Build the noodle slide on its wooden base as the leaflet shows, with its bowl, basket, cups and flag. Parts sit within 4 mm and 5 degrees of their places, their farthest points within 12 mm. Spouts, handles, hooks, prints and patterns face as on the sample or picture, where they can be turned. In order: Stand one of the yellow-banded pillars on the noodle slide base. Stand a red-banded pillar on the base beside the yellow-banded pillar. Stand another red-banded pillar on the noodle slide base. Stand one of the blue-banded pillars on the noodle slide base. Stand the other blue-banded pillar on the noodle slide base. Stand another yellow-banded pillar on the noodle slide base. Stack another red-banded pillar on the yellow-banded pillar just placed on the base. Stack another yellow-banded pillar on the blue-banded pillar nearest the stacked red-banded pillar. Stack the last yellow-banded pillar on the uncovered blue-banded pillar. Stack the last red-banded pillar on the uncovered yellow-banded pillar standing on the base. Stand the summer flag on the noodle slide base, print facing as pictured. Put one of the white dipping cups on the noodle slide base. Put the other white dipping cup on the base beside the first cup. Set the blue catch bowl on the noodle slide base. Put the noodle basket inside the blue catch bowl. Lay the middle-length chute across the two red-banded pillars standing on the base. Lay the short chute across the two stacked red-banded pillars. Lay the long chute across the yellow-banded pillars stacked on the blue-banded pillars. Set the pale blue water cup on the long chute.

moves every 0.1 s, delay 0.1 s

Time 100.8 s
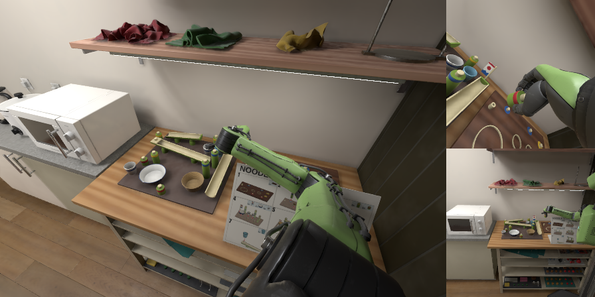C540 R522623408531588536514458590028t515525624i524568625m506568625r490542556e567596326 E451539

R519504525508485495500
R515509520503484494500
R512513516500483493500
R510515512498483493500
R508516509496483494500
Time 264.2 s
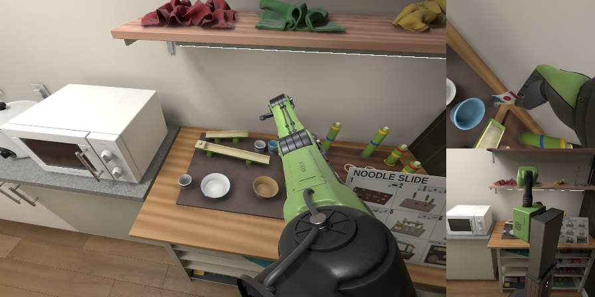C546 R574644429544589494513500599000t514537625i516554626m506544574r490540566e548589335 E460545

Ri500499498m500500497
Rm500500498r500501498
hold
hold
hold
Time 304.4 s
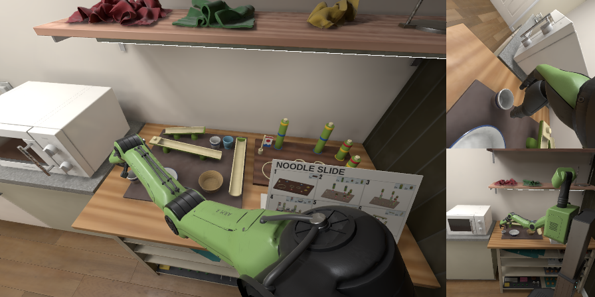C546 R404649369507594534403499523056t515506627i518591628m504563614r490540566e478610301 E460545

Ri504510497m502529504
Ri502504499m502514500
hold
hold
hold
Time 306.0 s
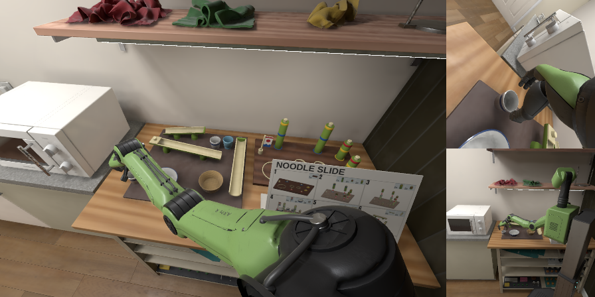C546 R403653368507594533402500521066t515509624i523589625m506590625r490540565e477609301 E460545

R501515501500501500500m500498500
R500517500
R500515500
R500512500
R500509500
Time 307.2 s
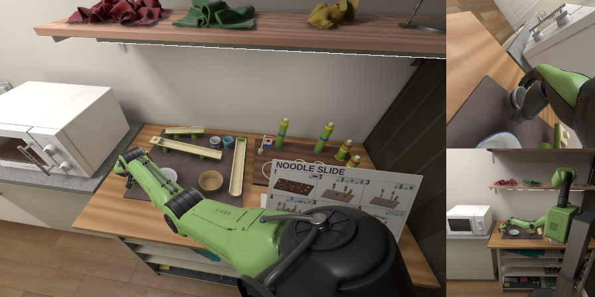C546 R403663368507594533402500522058t515510624i523583625m506584625r490540566e477609301 E460545

Rt500511500i500490500m500489500
Rt500503500i500499500m500499500r500500499
Rt501511498i500497499m500497498r500500497
Rt502519497i499494499m500494498
Ri499492499m500492498r500500497
Rt501520496i499488498m500488497r500500497
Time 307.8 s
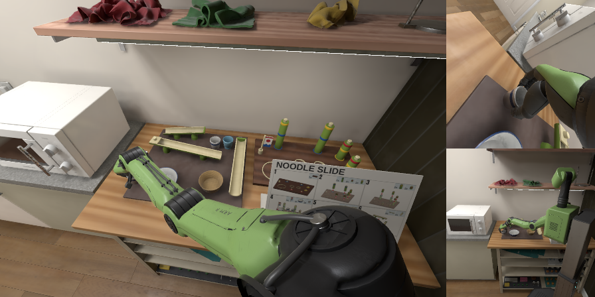C546 R403663368507594533402500522046t515517624i524578625m506578625r490540564e477609301 E460545

Rr500500497
Rr500500497
Rm499489498r500500497
hold
Rr500501497
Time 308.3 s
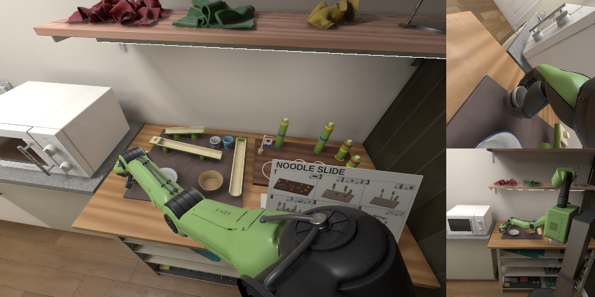C546 R403663368507594533402500522045t515517624i524577625m506577625r490540559e477609301 E460545

R500498500
R500492500
R500485500r500501499
R501477500
R503471499
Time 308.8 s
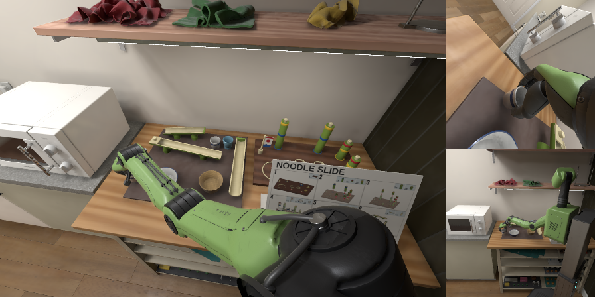C546 R403658368507594533402500522045t515517624i524576625m506577625r490542556e477609301 E460545

R507462499r500501499
R512456500
R519453501500502500500
R525454502500504500500
R533459503499507500500
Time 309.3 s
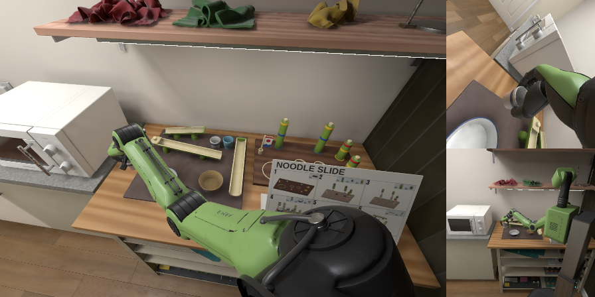C546 R410636368508594534403499524045t515517624i524576625m506577625r490543555e479611300 E460545

R539466504499509500500
R546475505500510500500
R550483505500512500500
R552490505499514499500
R553496506498515499500
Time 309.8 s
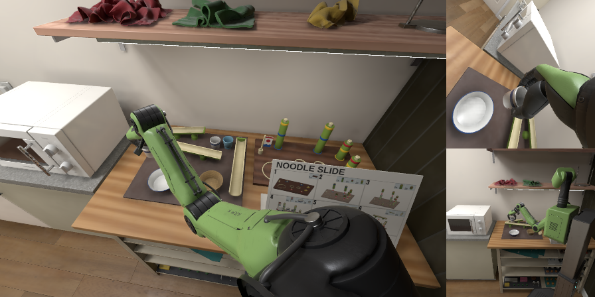C546 R433621370513594531409499542045t515517624i524576625m506577625r490543555e488616304 E460545

R554501506498516499500
R554503505499517499500t500520496
R554503506499518499500
R553503506500518499500
R551503506500518499500
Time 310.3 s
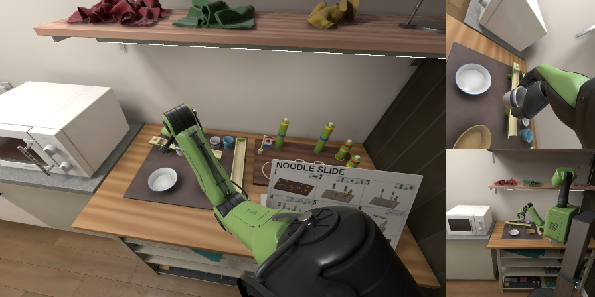C546 R462621373523595523427501568045t515517624i524576625m506577625r490543555e506622308 E460545

R550503506501518499500
R548502507503518500500
R546501508505517501500
R545500509508516503500
R544499510511515503500
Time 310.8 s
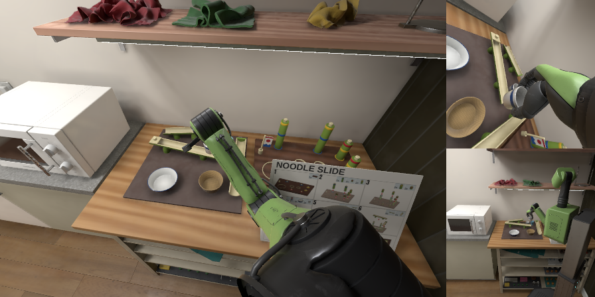C546 R488623377529594520453495588045t515517624i524576625m506577625r490543555e529624311 E460545

R542498511513512504500
R539497512515508504500
R536496513516503504500
R533495514517499503500
R527496515515494502500
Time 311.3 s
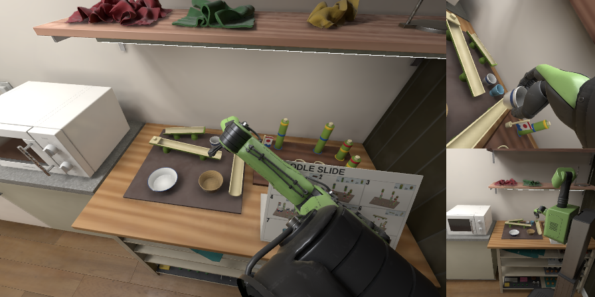C546 R510621385525588541469467589045t515517624i524576625m506577625r490543555e562617309 E460545

R522497515511489500500
R517500515508487497500
R514501515504485496500
R511504515501483495500
R509507515498483493500
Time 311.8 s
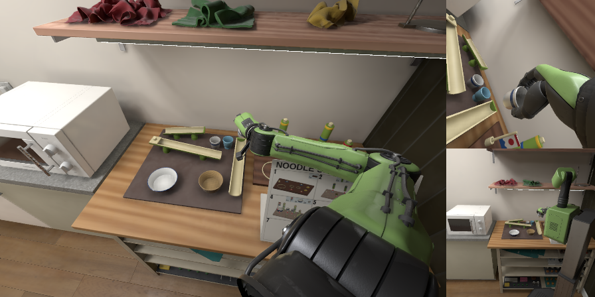C546 R520621394516579559448455573045t515517624i524576625m506577625r490543555e589586312 E460545

R507509514495484493500
R506510513493484493500
R505512510491485493500
R505513508491486493500
R506513505491486493500
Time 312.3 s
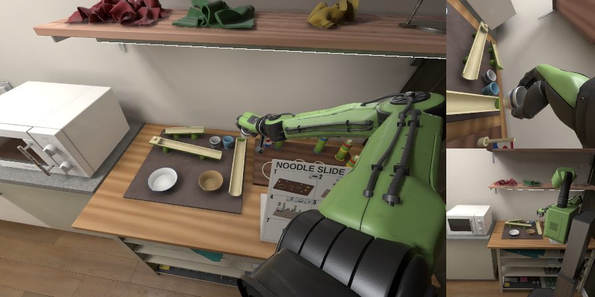C546 R524627401510584554423472558045t515517624i524576625m506577625r490543555e588555321 E460545

R507513503491485493500
R508512500491485494500
R509512497491485494500
R511512495491485494500
R514511493491485495500
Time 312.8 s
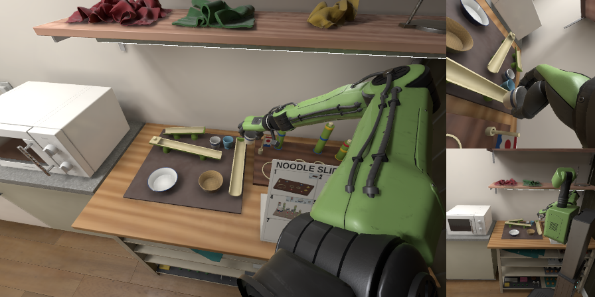C546 R528634401507591541407491536045t515517624i524576625m506577625r490543555e580546327 E460545

R517510491492484496500
R520509489493484497500
R526508488494483499500
R532506488495483499500
R541504490496486500500
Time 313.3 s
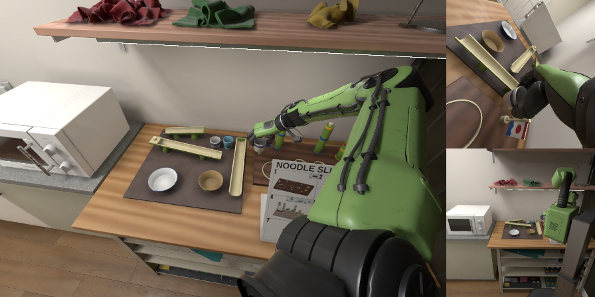C546 R540640395501595531400499507045t515517624i524576625m506577625r490543555e578547328 E460545

R547501493499489501500
R551498495501493501500
R553497498502497500500
R553497499502502499500
R553499500502506499500
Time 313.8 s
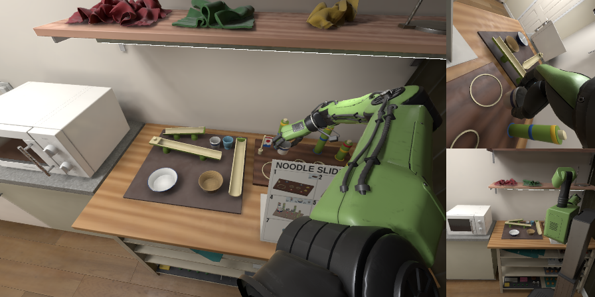C546 R570640393496595531400498493045t515517624i524576625m506577625r490543555e585556323 E460545

R552501499502511499500
R551503498502514499500
R547505498501517498500
R541508498500518498500
R535510498500519499500
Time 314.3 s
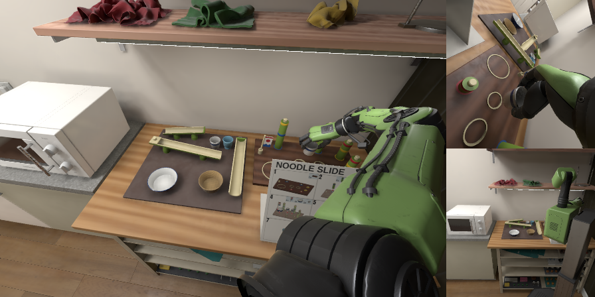C546 R595641392505594533401500517045t515517624i524576625m506577625r490543555e590562318 E460545

R530512497500519500500
R525514497500518500500t502521496i498489499m501489497
R520516497500518500500
R513518498500517500500
R508519498500515500500
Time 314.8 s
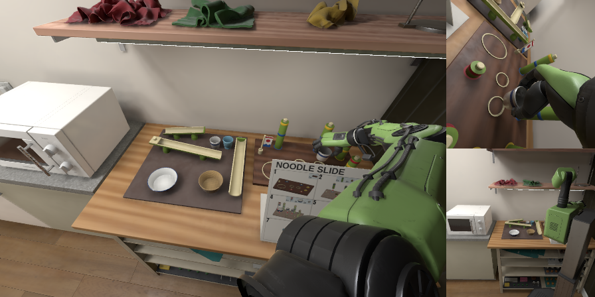C546 R609649391516594529413500550045t515517624i523576626m507577625r490543555e594568313 E460545

R503518498501511499500
R500516498501508499500
R499509499
R500502499500502500500
R500499500
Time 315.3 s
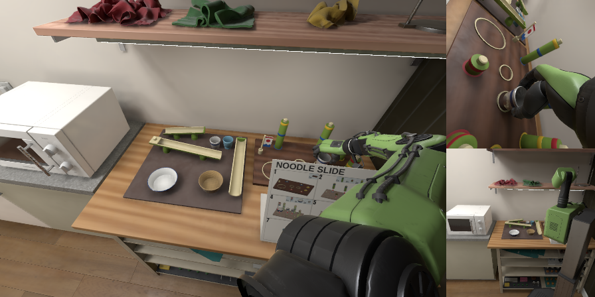C546 R611657390521594526422500563045t515517624i523576626m507577625r490543555e596571310 E460545

hold
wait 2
R500500500500501500500
R499501500499502500500
R499501500499503501500
R500501500499504501500
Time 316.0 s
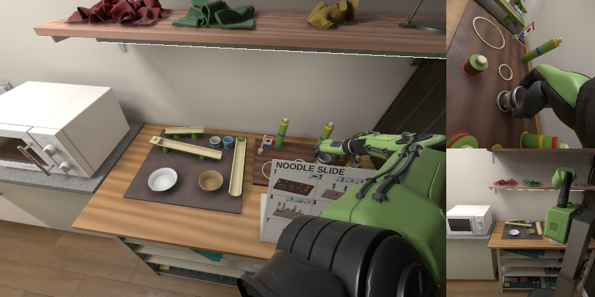C546 R611657390521594525424500565045t515517624i523576626m507577625r490543555e596571310 E460545

R500501500499504501500
R499501500499504501500
R499503500500505501500
R499506500500506500500
R500507500500507500500
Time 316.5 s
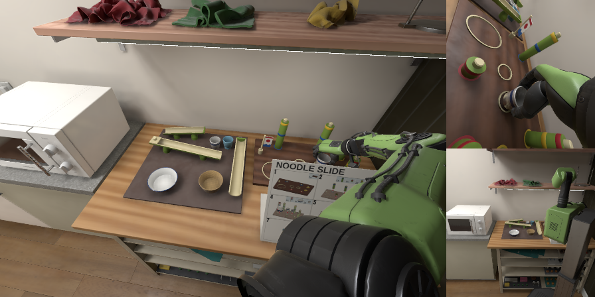C546 R611659390522595522430499571045t515517624i523576626m507577625r490543555e596571310 E460545

R500507500500508500500
R499504500500506500500
R499502500500503500500
hold
hold
